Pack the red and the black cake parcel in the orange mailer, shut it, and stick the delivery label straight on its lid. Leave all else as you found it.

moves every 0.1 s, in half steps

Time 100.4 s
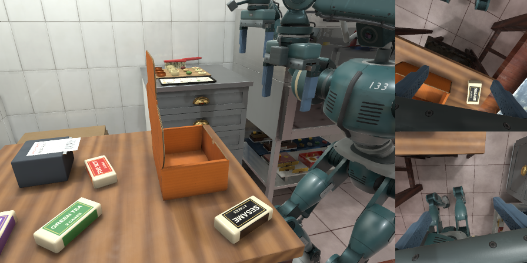C524 R542527462500600499453500588110e565497529 L546543388500600500547500412110e617502365

hold
B502498504
B507494514
B514487528
B522481542
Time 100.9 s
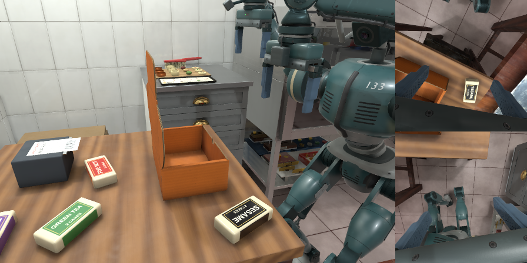C524 R537527457500600499448500585110e558497527 L546543383499600500552500415110e617502365

B528476554
B533472563
B537469570
B539468573
B539468574
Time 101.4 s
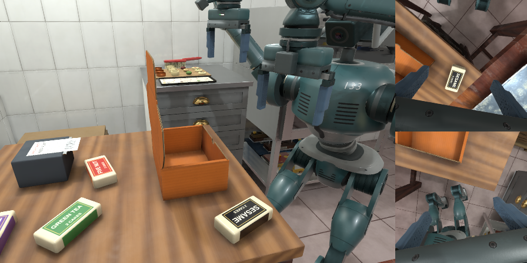C524 R516527434500600499429500570110e521497508 L542543365500600500572500430110e616502365

B538469573
B536471569
B532474561
B527477551
B520482540
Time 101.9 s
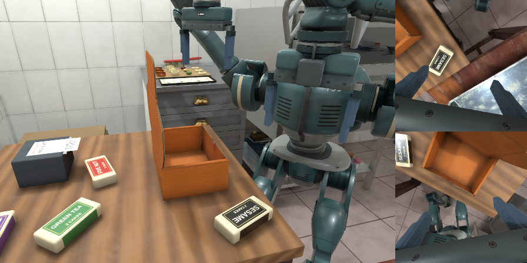C524 R502527408500600500414500552110e489497480 L544543347500600500586500448110e616502364

B513488527
B506495512
hold
hold
hold
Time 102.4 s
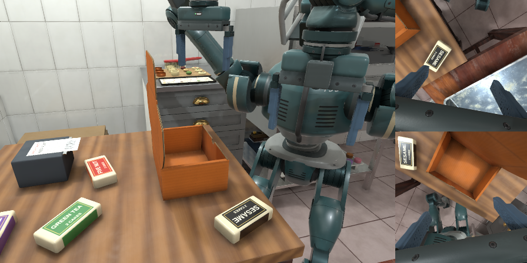C524 R501527404500600499413500549110e484497474 L545543344500600500587500451110e616502363

hold
R484488502498510498464e492508500
R466474504496524498500e486514502
R438460506494542496500
R414448509490556496500
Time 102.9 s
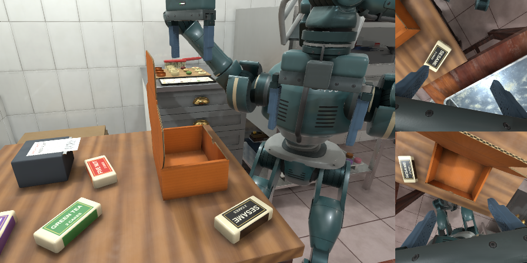C524 R491520405502600496426505567087e482499474 L544543344500600500587500451110e616502363

R394450507488566496500
R382462503488572498500
R378490495492574500500
R380518489494574502500
R390552483496570502500
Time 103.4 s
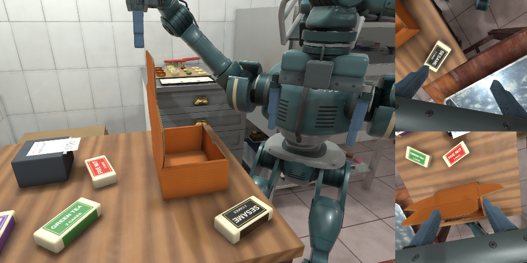C524 R460517404497599487483513598074e479501474 L544543344500600500587500451110e616502363

R402578479500566502500e466538486
R420598477504564500500e464542484
R434608474504560500500
R448614474504556498500
R454618474506556496500e470548476
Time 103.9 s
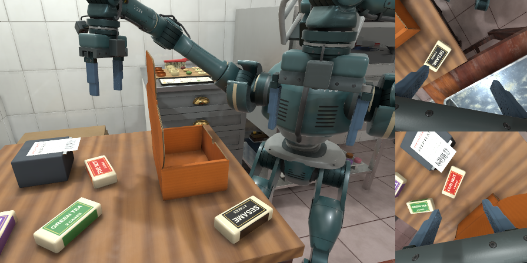C524 R441544398493600493539509592074e471511469 L544543344500600500587500451110e616502363

R460622476506558494500e470554472
R466622476504558494500e472556472
R472618478504556492500e476554472
R476608480502552492500e478552470
R484584484502540494500
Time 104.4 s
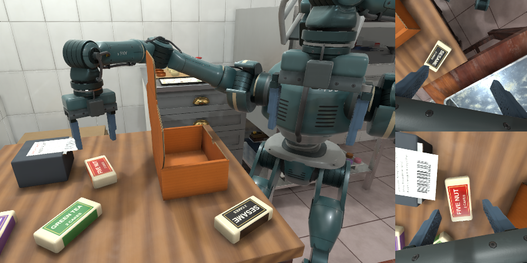C524 R433575392499600500579501561074e464525461 L544543344500600500587500451110e616502363

R490554490500526496500
R496524494500514498500
R498508498500504500500
hold
hold
hold
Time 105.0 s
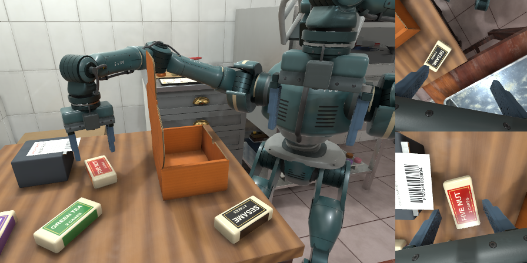C524 R432580391500600500584500554074e463529459 L544543344500600500587500451110e616502363

hold
R500508500
R500518500
R500530502500498500500
R500540502
R500544502e490528506
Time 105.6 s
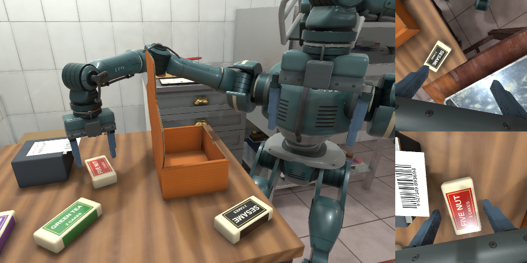C524 R432586391500600500583500555074e462531460 L544543344500600500587500451110e616502363

R500540500e490528504
R500530500
R500518500
R500508500
hold
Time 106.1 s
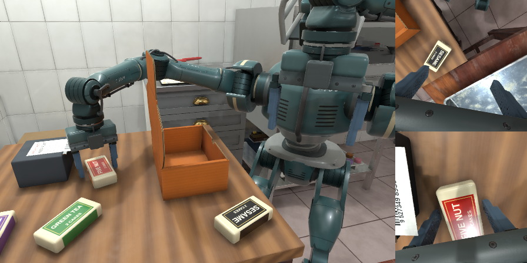C524 R432593391500600500584500555074e461535461 L544543344500600500587500451110e616502363

R500500500500500500479
hold
hold
hold
hold
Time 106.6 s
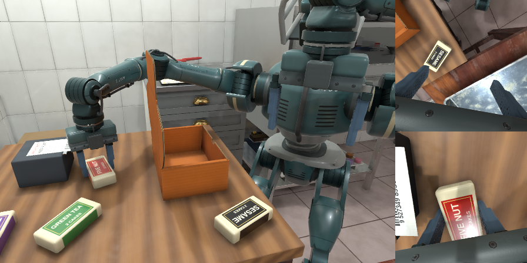C524 R432593391500600500584500555056e461535461 L544543344500600500587500451110e616502363

R500488500
R500474500
R500452498
R500438500
R500446500
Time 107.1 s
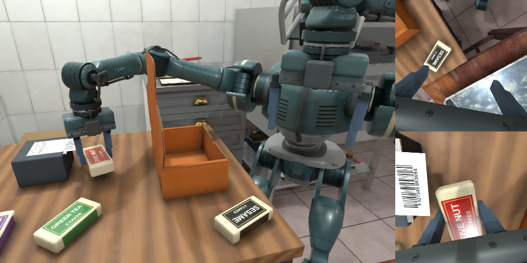C524 R432583391500600500584500555056e462532460 L544543344500600500587500451110e616502363

R502462500
R500482500
R500494500
hold
hold
R494484508494496502500
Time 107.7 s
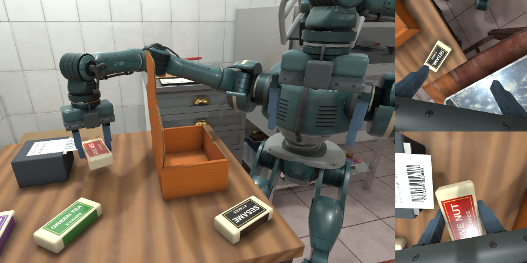C524 R432579391500600500583500555056e462531460 L544543344500600500587500451110e616502363

R484466518488490506500
R474440534478484510500
R470422546470478512500
R480408558466474512500
R494404566466472510500
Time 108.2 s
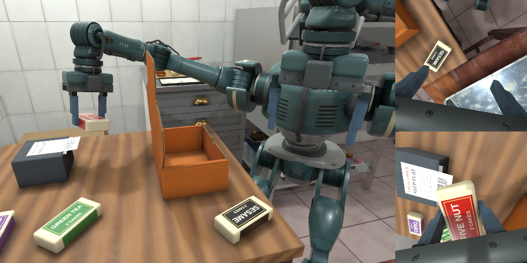C524 R426560403492596475571523567056e461531478 L544543344500600500587500451110e616502363

R517406570466472508500
R535412572470472506500
R557420572476472502500
R572428567480472500500
R590442563486472498500
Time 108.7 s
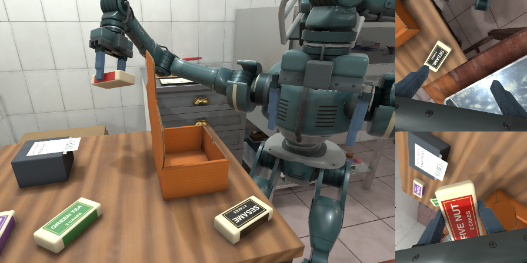C524 R440538422498587451551543574055e463540499 L544543344500600500587500451110e616502363

R604456557492470498500
R616474545500466500500
R620492533508462500500
R620514513516460502500
R614536493522458504500
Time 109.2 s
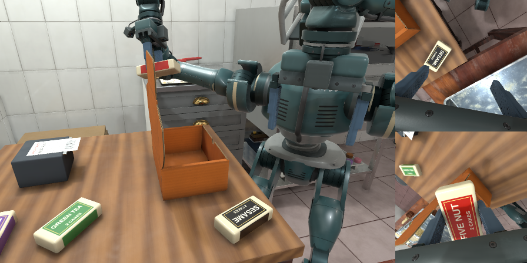C524 R470536431512589456523540589055e465544504 L544543344500600500587500451110e616502363

R598558469528456510500
R580572449532458512500e494452458
R556582434534462514500e496438444
R531586426532466518500
R513584422528470518500
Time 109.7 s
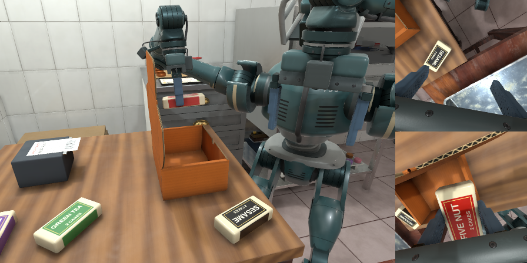C524 R485556416508599487485514598056e463532492 L544543344500600500587500451110e616502363

R503578424524474518500
R500560440518482514500
R498540460512488510500
R498520480
hold
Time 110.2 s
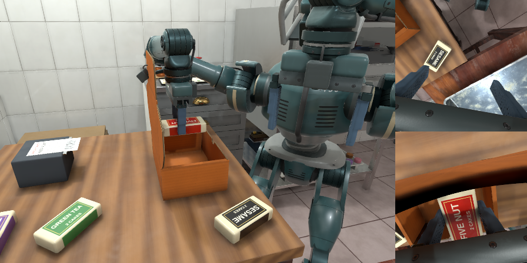C524 R485567404500600500472500596056e463526475 L544543344500600500587500451110e616502363

R500502498
hold
hold
hold
R498510502
R496524502
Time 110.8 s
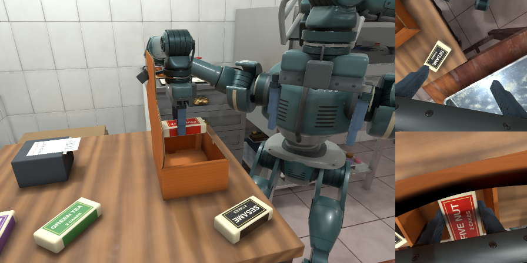C524 R485568404500600500473500596055e463526475 L544543344500600500587500451110e616502363

R496546504
R498564504e494518506
R498576502e494520504
R500578500e492524502
R500570500e492524500
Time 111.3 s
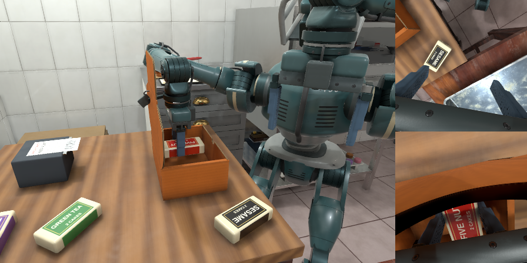C524 R485585405500600500473500596056e461532477 L544543344500600500587500451110e616502363

R500554500e496516494
R502532500
R500516500500500500510
hold
hold
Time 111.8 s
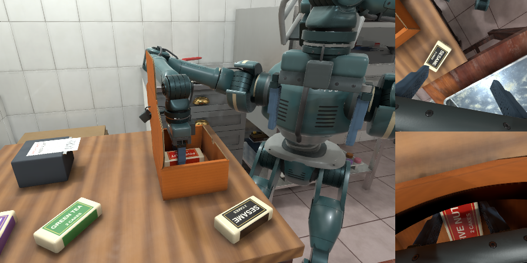C524 R485594405500600500473500596065e460535476 L544543344500600500587500451110e616502363

hold
hold
R500500500
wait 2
R500488500 L512510496500496500464
R500472500 L526524490500492500500
R502450500 L546542480500488500500
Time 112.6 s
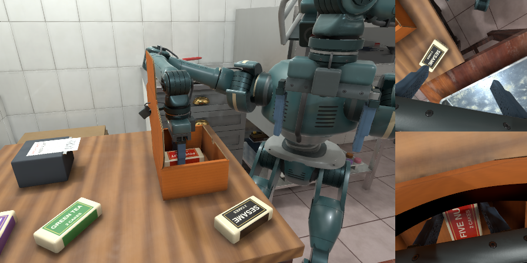C524 R485590405500600500473500596066e460534476 L548547343500600500589500455110e619502362

R502432500 L562558474500484500500
R504420506500494500500 L574570469500480500500e576514477
R508416516500484500500 L580576467500476500500e578516479
R514424532500470500500 L582576465500476500500e578522481
R520438546500458500500 L582576465500478500500e574526483
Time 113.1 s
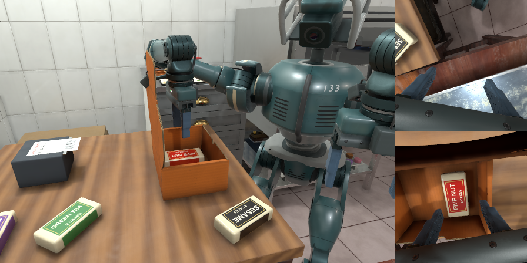C524 R487569410500600499458501591066e462529479 L568566334500600500596500473082e638507356

R520456552502450500500 L578572469500478500500e570538481
R516470552502450500500 L568564471500480500500e564546480
R512484542502460500500 L552550478500486498500e546538486
R508490528500474498500 L534532486500492498500e530528490
R502496514500488498500 L516514494500496500500
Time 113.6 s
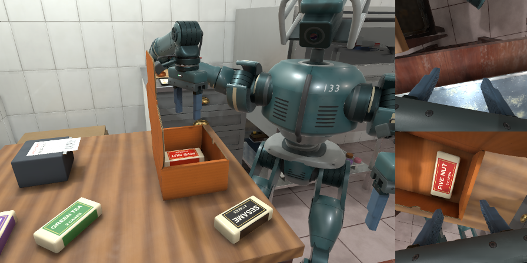C524 R490563421500600499429501571066e462531487 L583580328500600500599500487074e653516352

hold
hold
hold
B500501497
B499504489
B499507478
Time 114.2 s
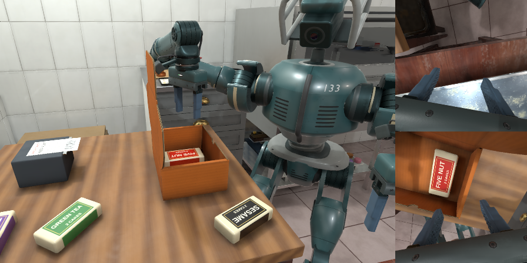C524 R491563423500600500430501572066e463531489 L581580328500600500599500485074e653517351

B498511466
B498514455
B498518446
B498520438
B498523431
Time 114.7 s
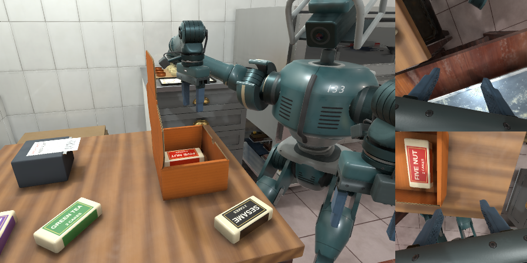C524 R494563438500600500446501584066e478531507 L565580329500600500594500466074e641517338

B498524425
B498525422
B497525421
B497525421
B498525423
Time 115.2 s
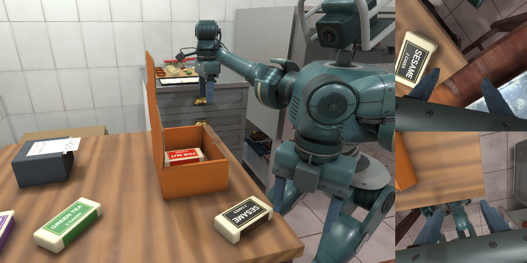C524 R505563461500600499472501596066e510531531 L541580335500600500580500440074e617517323

B498524427
B498521434
L500500500 B498518441
B498516449
B498513459
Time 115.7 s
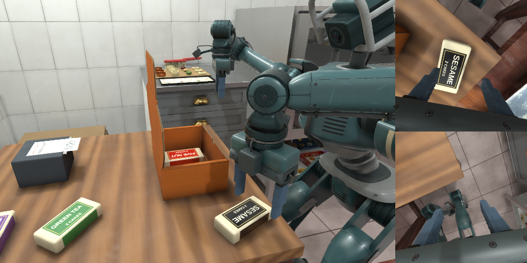C524 R518563475500600499494501600066e539531543 L525580345500600500565500424074e594517315

B499510470
B499506482
hold
hold
hold
